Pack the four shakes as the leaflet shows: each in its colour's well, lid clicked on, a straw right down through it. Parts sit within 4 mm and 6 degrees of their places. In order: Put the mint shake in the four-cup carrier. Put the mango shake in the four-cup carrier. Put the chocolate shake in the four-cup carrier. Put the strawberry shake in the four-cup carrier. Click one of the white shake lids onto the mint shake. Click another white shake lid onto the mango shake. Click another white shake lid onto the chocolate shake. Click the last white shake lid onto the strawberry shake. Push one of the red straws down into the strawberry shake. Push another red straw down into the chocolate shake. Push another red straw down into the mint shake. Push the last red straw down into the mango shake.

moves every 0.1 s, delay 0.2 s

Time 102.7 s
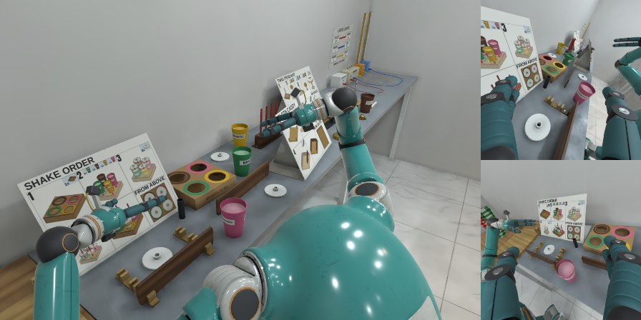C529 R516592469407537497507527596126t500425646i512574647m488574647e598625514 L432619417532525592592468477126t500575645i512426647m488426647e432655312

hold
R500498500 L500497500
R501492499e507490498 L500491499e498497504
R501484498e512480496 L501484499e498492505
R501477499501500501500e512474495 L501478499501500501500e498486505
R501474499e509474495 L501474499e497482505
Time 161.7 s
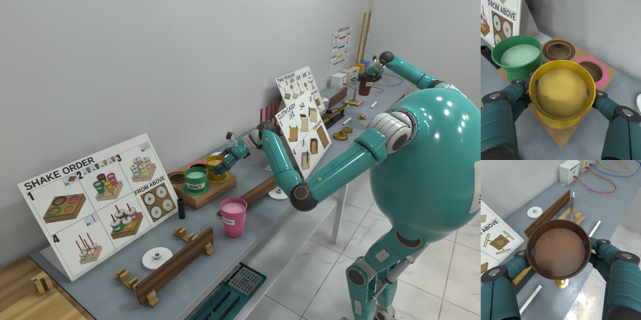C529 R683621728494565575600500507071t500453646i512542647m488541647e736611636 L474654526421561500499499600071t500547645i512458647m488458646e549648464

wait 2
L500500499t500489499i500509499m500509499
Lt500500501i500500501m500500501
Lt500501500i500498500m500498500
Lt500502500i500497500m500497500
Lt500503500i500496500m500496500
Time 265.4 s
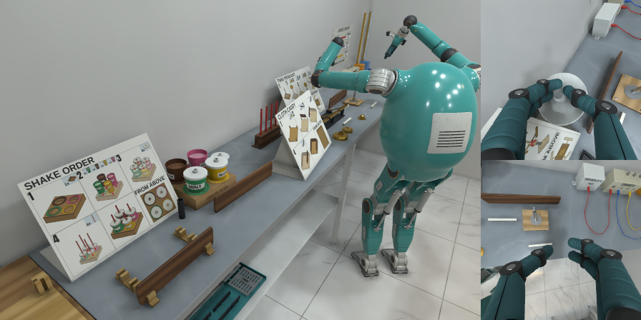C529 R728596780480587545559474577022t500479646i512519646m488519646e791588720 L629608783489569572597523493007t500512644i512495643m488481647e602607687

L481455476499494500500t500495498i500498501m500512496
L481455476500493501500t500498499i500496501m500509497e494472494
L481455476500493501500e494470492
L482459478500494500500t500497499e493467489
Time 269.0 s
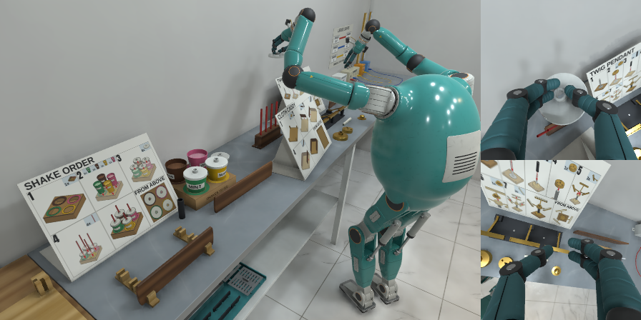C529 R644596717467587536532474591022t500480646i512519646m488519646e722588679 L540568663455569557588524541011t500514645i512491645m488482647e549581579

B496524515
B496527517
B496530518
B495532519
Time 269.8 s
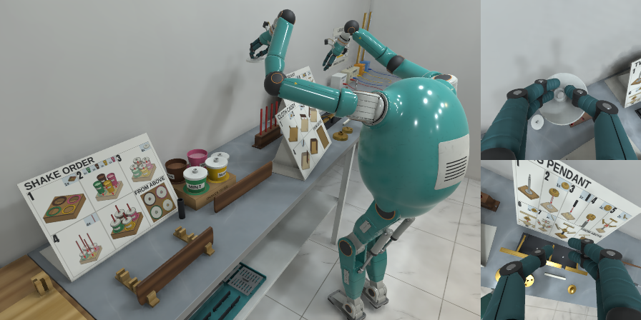C529 R608596697464587533523474594022t500479646i512519646m488519646e689588668 L510568633449569552583523550011t500514645i512491645m488482647e528581551

B494538524
B494538523
B494537522
B494535522
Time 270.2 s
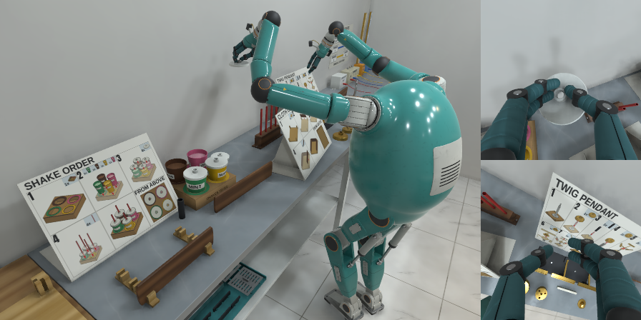C529 R584596683461587530516474595022t500479646i512519646m488519646e668588659 L491568611446569548580523556011t500514645i512491645m488482647e515581531

B495533521
B496531519
B496528517
B496525515
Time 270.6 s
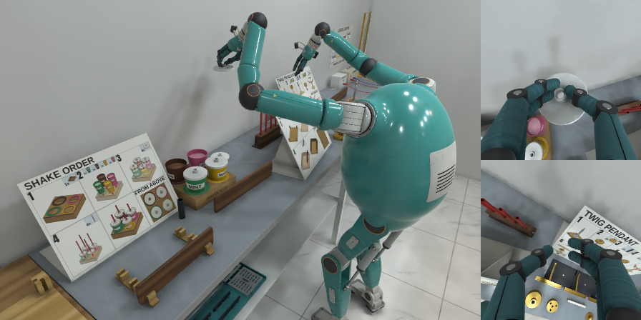C529 R565596668460587528510474596022t500479646i512519646m488519646e650588650 L476568591443569545576523561011t500514645i512491645m488482647e505581512

B496522514
B497518511
B498513508
B499509506
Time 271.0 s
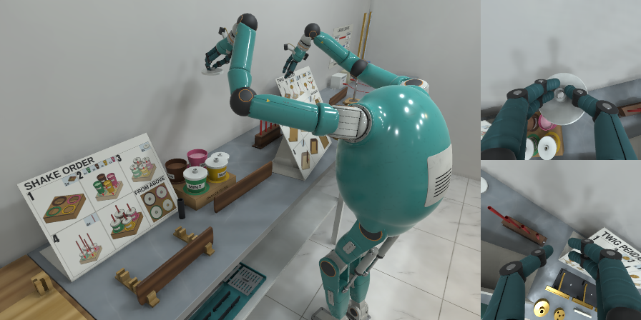C529 R552596658459587526506474596022t500479646i512519646m488519646e638588644 L467568577441569543573523564011t500514645i512491645m488482647e499581500

B500505503
hold
hold
hold
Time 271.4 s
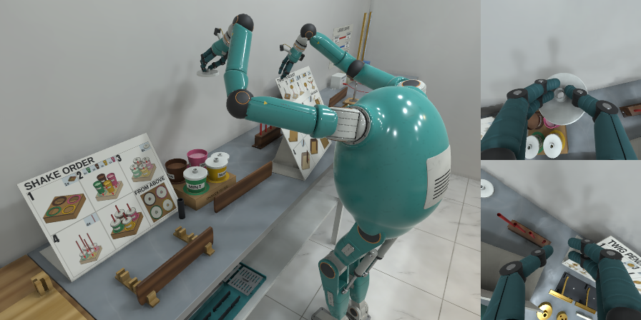C529 R549596655458587526505474596022t500479646i512519646m488519646e635588642 L464568574441569542573523565011t500514645i512491645m488482647e498581497

hold
hold
hold
B499499499
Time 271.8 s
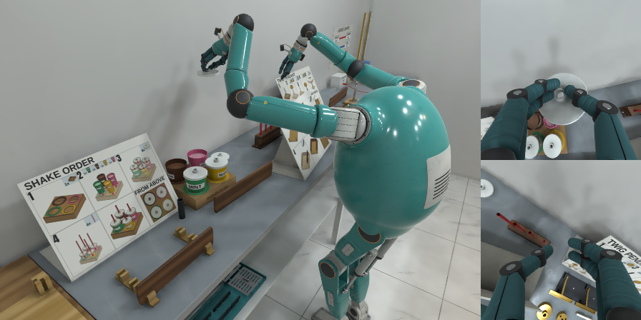C529 R549596656458587526505474596022t500479646i512519646m488519646e635588642 L465568574441569542573523565011t500514645i512491645m488482647e498581497

B499499498
hold
hold
hold
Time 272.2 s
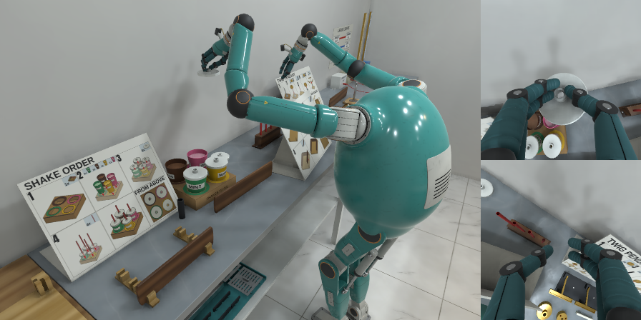C529 R550596656458587526505474596022t500480646i512519646m488519646e636588642 L465568575441569542573523564011t500514645i512491645m488482647e498581497

hold
hold
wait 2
B499499500
hold
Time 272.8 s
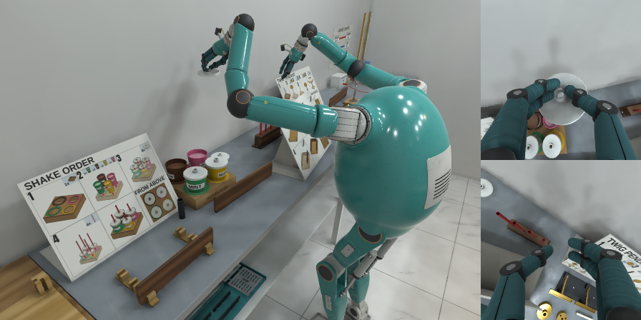C529 R550596656458587526505474596022t500479646i512519646m488519646e636588642 L465568574441569542573523564011t500514645i512491645m488482647e498581497

hold
hold
hold
hold
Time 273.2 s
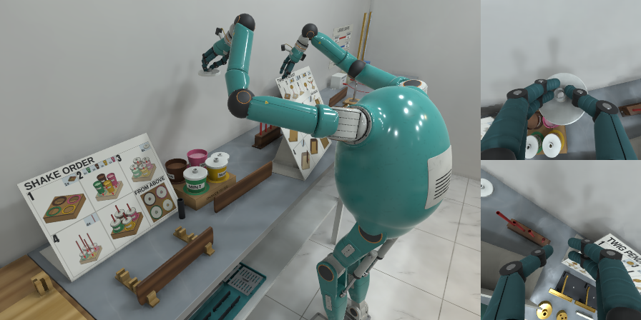C529 R550596656458587526505474596022t500479646i512519646m488519646e636588642 L466568574441569542573523564011t500514645i512491645m488482647e498581497

hold
hold
hold
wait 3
L499505497500498500500
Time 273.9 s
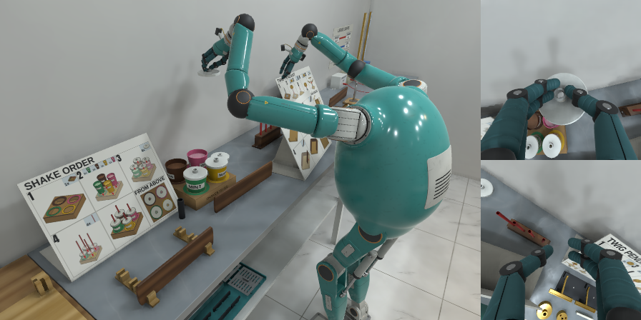C529 R550596656458587526505474596022t500479646i512519646m488519646e636588642 L465568574441569542573523564011t500514645i512491645m488482647e498581497

L497511493500496500500
L494522487500492500500
L492531482500489500500
L490539478499486500500
L489543476499484500500i500501500m500508497
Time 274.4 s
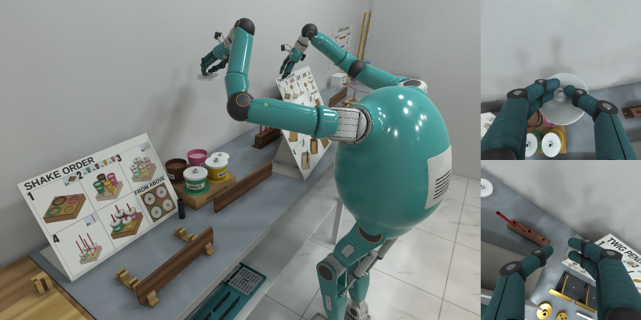C529 R550596656458587526505474596022t500479646i512519646m488519646e636588642 L464575570437569537567523570011t500514645i512491645m488482647e498586492

L489545475499483500500i500500501
L488545475500483500500i500501500e501513478
L488545474500484500500t500494498m500509497e502511479
L488545474499484499500t500495499i500500499m500507498e502512482
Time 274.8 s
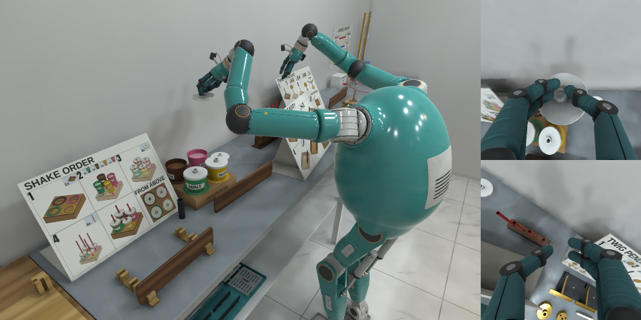C529 R550596656458587526505474596022t500479646i512519646m488519646e636588642 L459593560430569521549524584010t500514645i512491645m488483647e498592482

L488544475499483500500m500507497e502512486
L489544475499483500500i500499500
L489542476499484500500
L490538478499486500500
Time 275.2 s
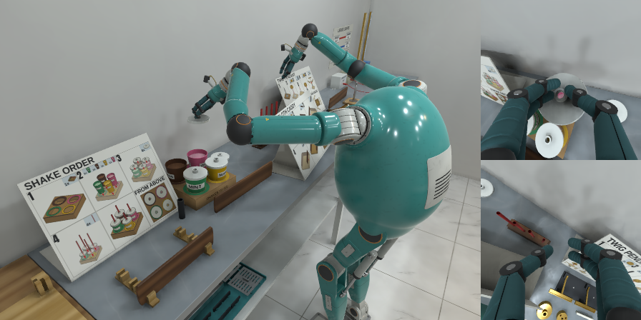C529 R550596656458587526505474596022t500479646i512519646m488519646e636588642 L454613548427569503526525593010t500514646i512491645m488482647e499597475

L492531483500489500500
L494522488500492500500
L496514493500495500500
L498509495499497500500
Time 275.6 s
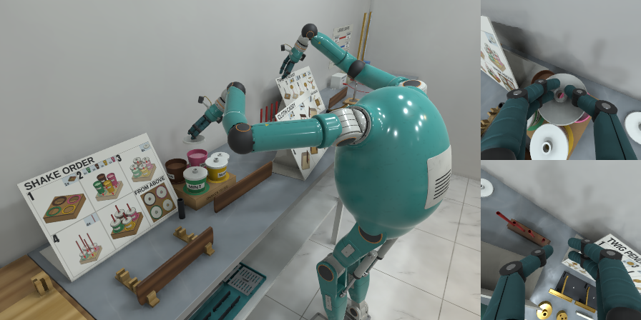C529 R550596656458587526505474596022t500479646i512519646m488519646e636588642 L450628539428569489509525596010t500514646i512491645m488482647e499602473

L499505497500498500500
L499503498
L500502499500499500500
hold
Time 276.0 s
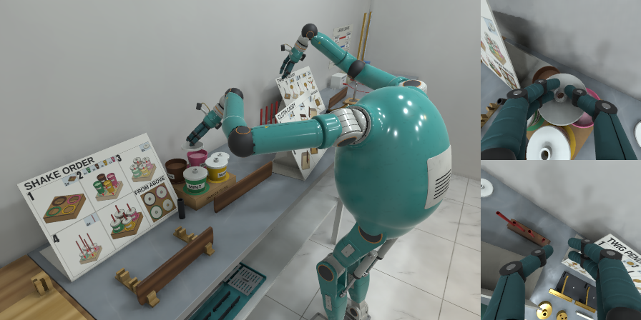C529 R550596656458587526505474596022t500479646i512519646m488519646e636588642 L449632537429569485504525597010t500514646i512491645m488482647e499604473

hold
hold
hold
L495502497
L490504492501499500500
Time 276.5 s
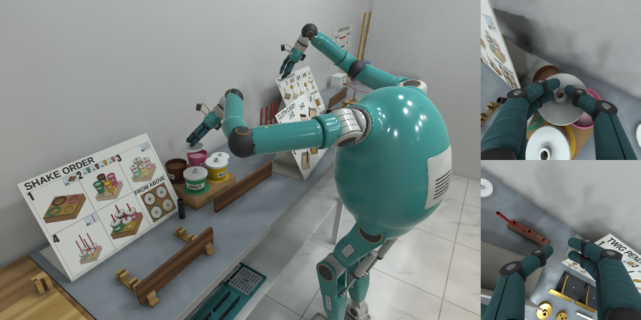C529 R550596656458587526505474596022t500480646i512519646m488519646e636588642 L449632537429569484503525597010t500514646i512491645m488482647e499604473

L483506485502498501500
L478507480503497501500e505491483
L475508478503497501500
L476508478503498501500
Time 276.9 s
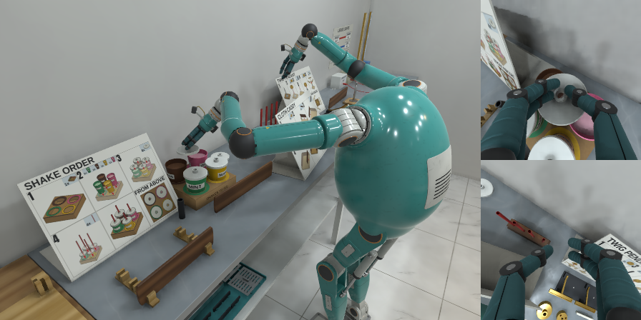C529 R550596656458587526505474596022t500479646i512519646m488519646e636588642 L442634531429568484501523597010t500514646i512491645m488482647e501602468

L482511484502499501500
L489511490501499501500
L495512495
L498513498
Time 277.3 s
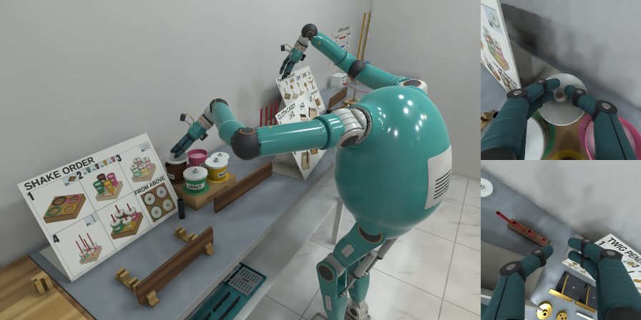C529 R550596656458587526505474596022t500479646i512519646m488519646e636588642 L434638524428568485498520598010t500514646i512491645m488482647e502601463

L499513500
L500514500
L501514500
L501516500t500494497m500507498
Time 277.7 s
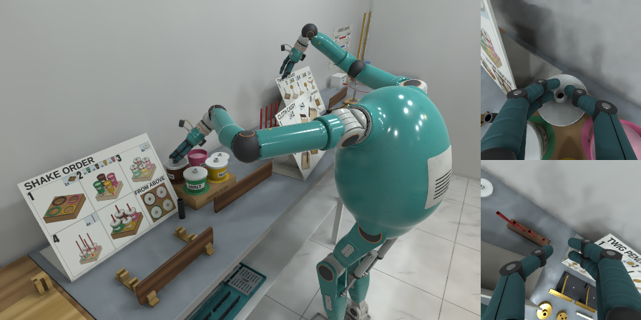C529 R550596656458587526505474596022t500479646i512519646m488519646e636588642 L433643524428567485498520598010t500514646i512491645m488482646e503603463

L500520500t500493497i500501500m500509498
L500523499t500492496i500502499
L500523499t500491496i500503499m500511498
L500522498t500491496i500504499m500513498
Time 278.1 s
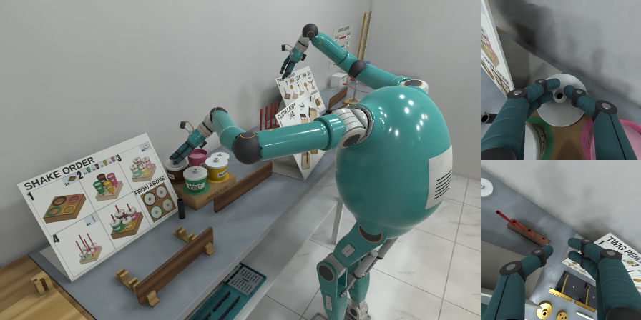C529 R551596656458587526505474596022t500479646i512519646m488519646e636588642 L434644524426565484497520598009t500512645i512491645m488481645e503605463

L500516498t500490496i500504499m500514498
L500509498t500492497i500502499m500511499
L500502498t500498499i500499500m500504500
L500497498t500501500i500497501m500499500
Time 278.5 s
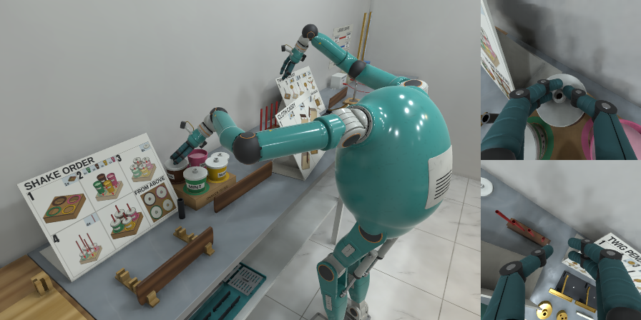C529 R551597656458587526505474596022t500479646i512519646m488519646e636588642 L434644524427566484497521598007t500512644i512495643m488480645e502604464

L499496499t500502500i500495501m500497500
Lt500503500i500494501m500496500
Lt500504500i500494501m500495500
Lt500508500i500489501m500496500
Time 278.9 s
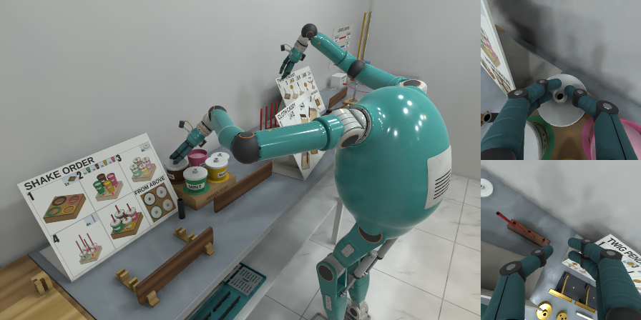C529 R550596656458587526505474596022t500479646i512519646m488519646e636588642 L434643524428568484498520598013t500515645i512491644m488478646e503604463

L500500500i500490501m500498500
Lt500505501i500492502m500501501
Lm500503501
R502496500500501499500 L502496500i500497501e500494499
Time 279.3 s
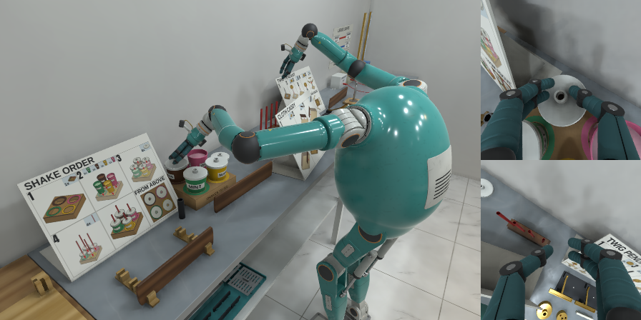C529 R550596656458587526505474596022t500479646i512519646m488519646e636588642 L434643524428568485498520598027t500522645i512480646m488475646e503603463

R505490500500502498500e503484499 L505489501
R510479499501504496500e505469497 L510481505
R515468499501506493500e504458492 L515476510500502500500
R515471498501506493500e502462491 L520479520500506500500
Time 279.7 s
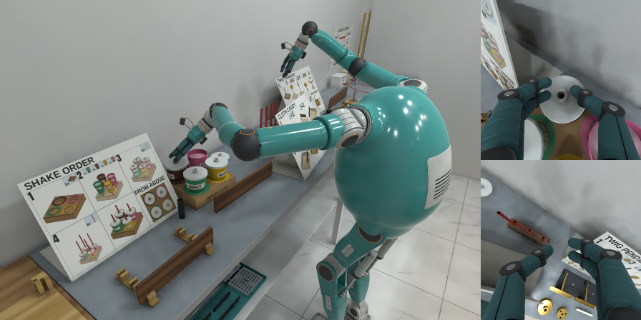C529 R552591656462588528507473596022t500479646i512519646m488519646e637581641 L436638525428568485498520598028t500523646i512478647m488478647e503600463

R510478499501504496500e503471493 L523486531499511499500
R505490501500502498500e502484496 L526494540499515499500
R502496501500501499500 L528497545499517500500
L528501545499517500500
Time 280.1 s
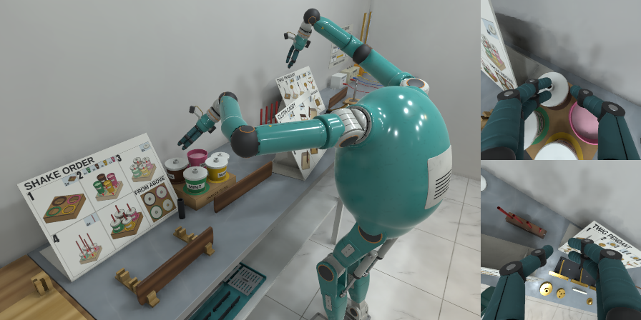C529 R557581655470590531511471595022t500479646i512519646m488519646e638568638 L445632537427568495512521597028t500523646i512477647m488478647e501601467

L529508545499518499500
L527514543500518500500
L526519542500517500500e498515518
L525526540499517499500e499516517
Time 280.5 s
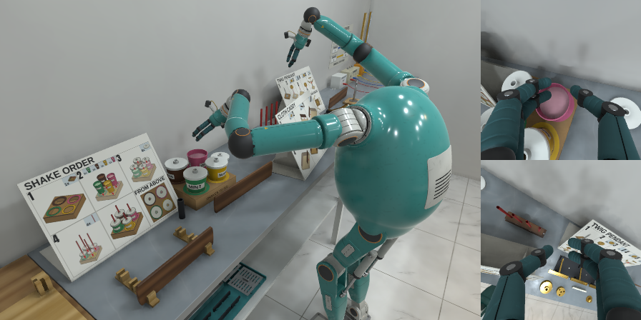C529 R558581655471590531512471595022t500479646i512519646m488519646e638568638 L457634557428568513537522590028t500523646i512477647m488478647e499607476

L524529538499518499500e500518515
L523532535500518499500e501520513
L522532534500517500500e502520512
L518526528500514500500e503516511
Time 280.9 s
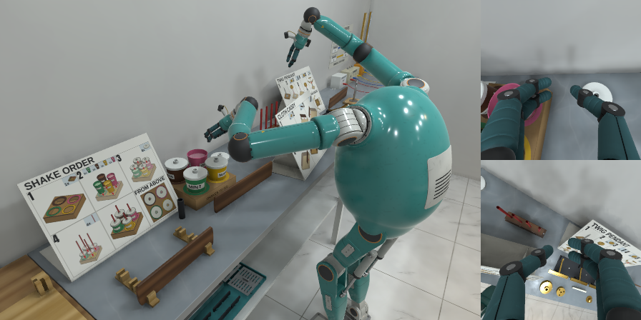C529 R557581655471590531512471595022t500479646i512519646m488519646e638568638 L468646574434569530559523577028t500523646i512477647m488478647e499615483

L514519521500510500500e503511509
L510514514500507500500
L505509509500505500500
L503506506500503499500
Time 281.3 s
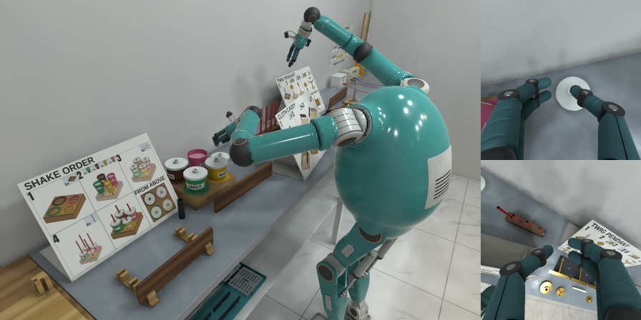C529 R558581655470590531512471595022t500479646i512519646m488519646e638568638 L474655584440569540571523567028t500523646i512477647m488478647e500620487

L502503503
L501502502500501500500
hold
L501501501
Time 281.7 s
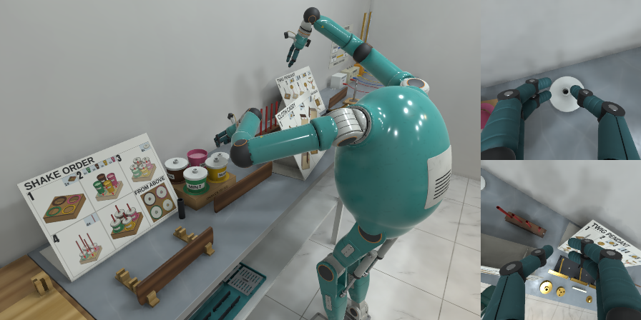C529 R557581655470590531512471595022t500479646i512519646m488519646e638568638 L475657586441569542573523564028t500523646i512477647m488478647e500621488

hold
hold
hold
hold
hold
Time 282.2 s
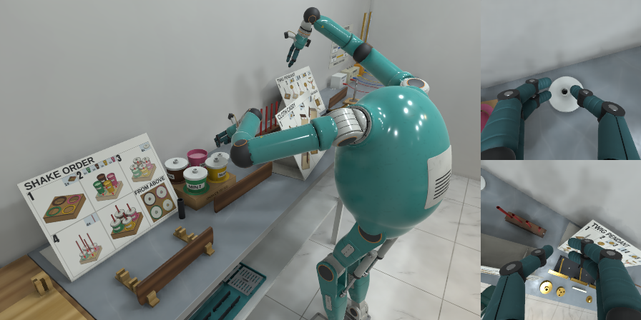C529 R557581655470590531512471595022t500479646i512519646m488519646e638568638 L475657586441569542573523564028t500523646i512477647m488478647e500621488

R500499501
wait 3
L499504501
L498509502500501500500
L497516503
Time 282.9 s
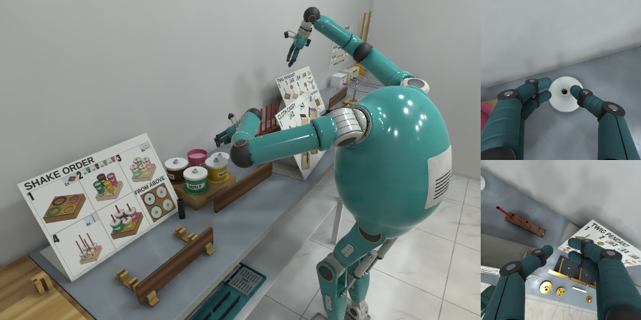C529 R557581655470590531512471595022t500479646i512519646m488519646e638568638 L475658587441569542573523564028t500523646i512477647m488478647e500622488

L495520503
L496519503
L496516503
L497513503
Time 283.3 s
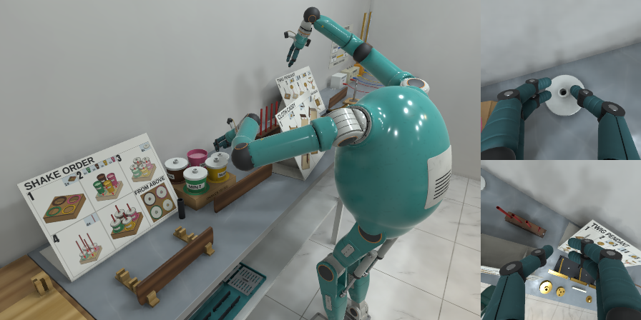C529 R557581655470590531512471595022t500479646i512519646m488519646e638568638 L473665588442569542574523564028t500523646i512477647m488478647e502626489

L497511502t500497500i500504500m500503500
L498509502t500496499i500503499m500503499
L498508502t500496500i500503500m500503500
L498507501t500495500i500505500m500505500
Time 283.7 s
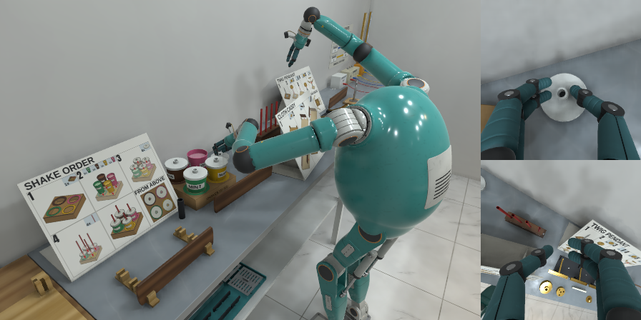C529 R557581655470590531512471595022t500479646i512519646m488519646e638568638 L472670589442569542574523564024t500521646i512480647m488480647e503628490

L499507500t500496500e499500501
L500506499t500495500i500505500m500505500
L499507499499500499500t500499499i500501499m500502499
Lt500495498i500504499m500506498
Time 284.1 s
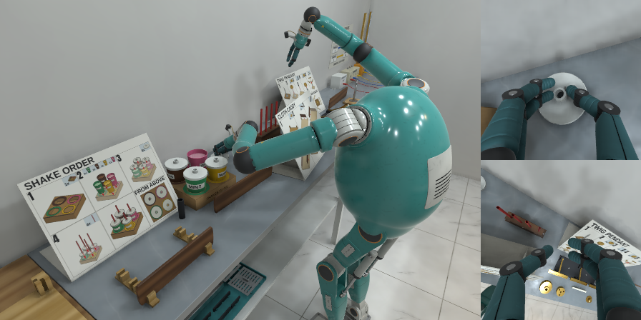C529 R558581655471590531512471595022t500479646i512519646m488519646e638568638 L472671590441569543574523564016t500516645i512484647m488481647e502629490

Lt500490496i500506497m500510496
R499500500 Lt500489495i500507497m500511496
Lt500490496i500506498m500512497
L500505498i500503499
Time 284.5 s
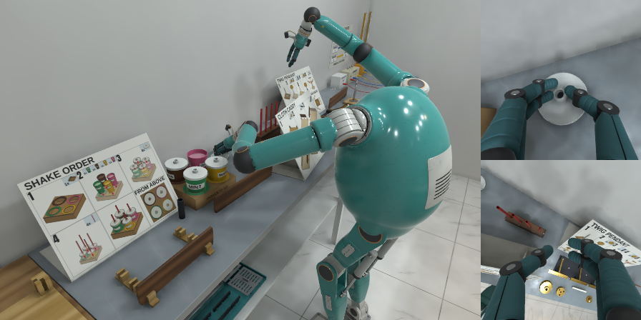C529 R558581655470590531512471595022t500479646i512519646m488519646e638568638 L472672590442569543574523563011t500514644i512490644m488481646e502628490

L500501498
L499494498m500513496
L499481498
L499468497500499500500t500493498i500499501m500511497
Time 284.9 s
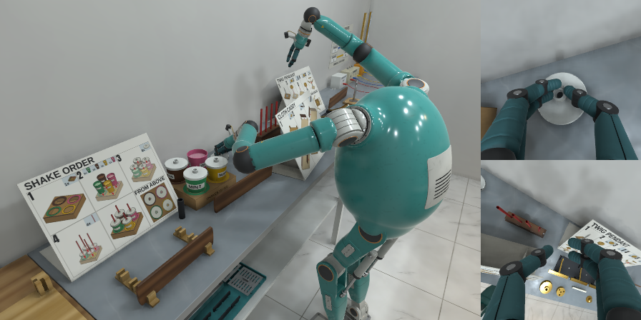C529 R557581655471590531512471595022t500479646i512519646m488519646e638568638 L472671589442570542574523563008t500513644i512493643m488482647e502628490

L499462492500495500500t500497500i500497502m500509498
L498461485500490500500t500499500i500496502m500508498e495480499
L496460478500485500500t500498499m500507498e495479498
L495461472500483500500t500496498e496481496
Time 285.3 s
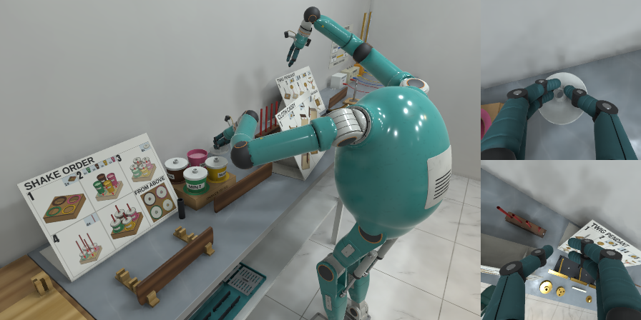C529 R558581655470590531512471595022t500479646i512519646m488519646e638568638 L471656585439570538569523569010t500514645i512491645m488483647e500621489

L495465468500483500500t500493498i500501500m500507498e496483494
L495468465500482500500t500492497i500502499m500508497
L495474465500483500500t500491497i500503499m500509497
L495478468500486500500t500491496i500503498m500511496
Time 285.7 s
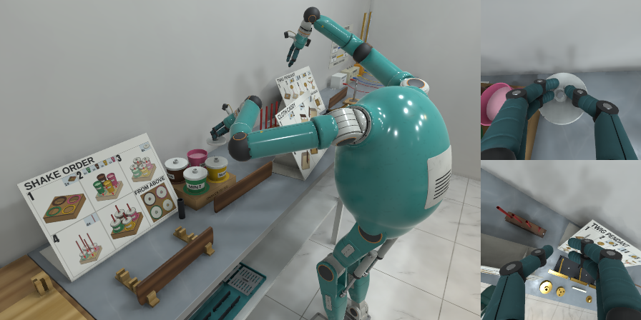C529 R557581655471590531512471595022t500479646i512519646m488519646e638568638 L469640572431569522549522584010t500514645i512490645m488483647e498613486

L496487474500489500500t500490496i500503499m500512496
L497492482500492500500t500492496i500501499m500511496
L498495488499495500500t500497498i500497501m500508497
L498497493499497500500t500498499i500495502m500507498
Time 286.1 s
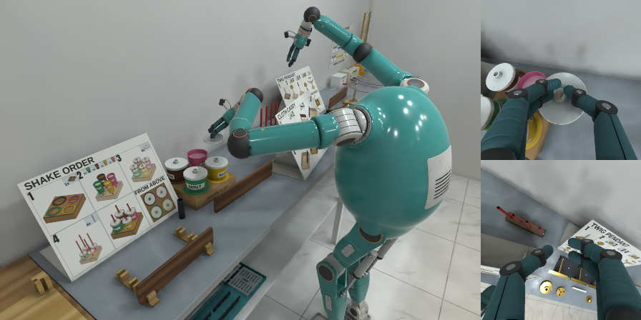C529 R558581655470590531512471595022t500479646i512519646m488519646e638568638 L468633560429569511535522591008t500513645i512493643m488482647e498609482

L499499496500498500500
L499499497i500498501m500506498
L500499498500499500500t500495498
hold
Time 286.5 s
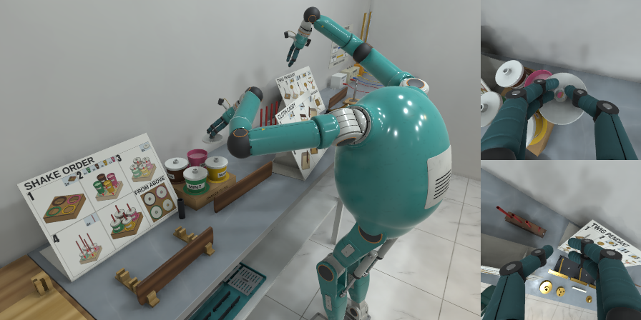C529 R558581655470590531512471595022t500479646i512519646m488519646e638568638 L467632558428569508532522592012t500515645i512489645m488483647e498609481

L500500500
hold
hold
L496502496
L491503492
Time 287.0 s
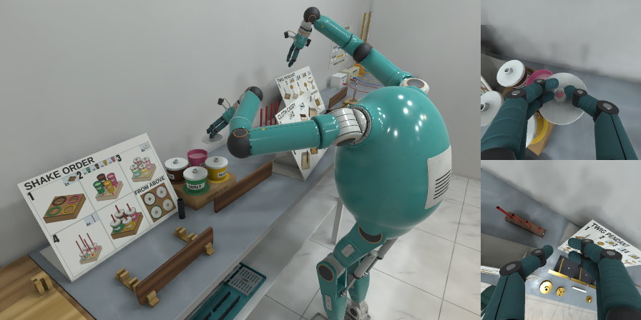C529 R557581655470590531512471595022t500479646i512519646m488519646e638568638 L467632557428569508531522592011t500514645i512489645m488483647e498609481

L483505486e503492482
L477507481e504490477
L474509479500499500500e505490475
L476510480
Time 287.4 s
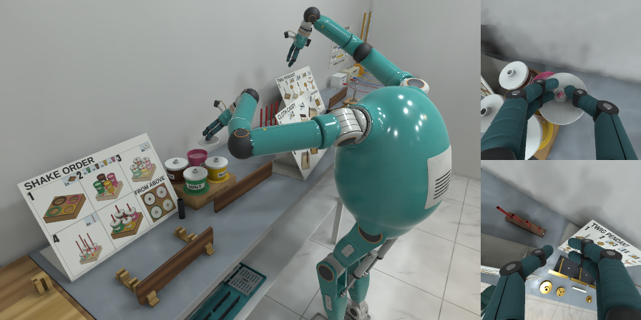C529 R558580655470590531512471595022t500479646i512519646m488519646e638568638 L460634552428569507531522592011t500514645i512489645m488483647e499606474

L481508485
L489512490
L495513496501500501500
L498513499
